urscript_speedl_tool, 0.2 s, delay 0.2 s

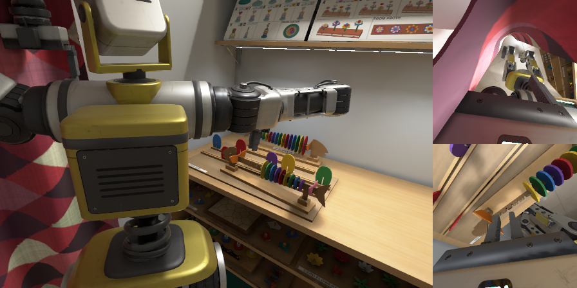R 161 363 862, -13 98 -14, 37 -8 -93, 20. L -394 87 555, 0 100 0, 98 0 22, 110. Base. Camera 520, 1 38 92, 100 -3 0

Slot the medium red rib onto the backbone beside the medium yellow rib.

speedl(in_tool([-0.145, -0.223, 0.049, 0.27, 0.17, 1.61]), a=5) # right
rq_move(209) # right
speedl(in_tool([0.000, 0.000, 0.000, 0.00, 0.00, 0.00]), a=5) # left
rq_move(0) # left
set_base([0.000, 0.000, 0.00])
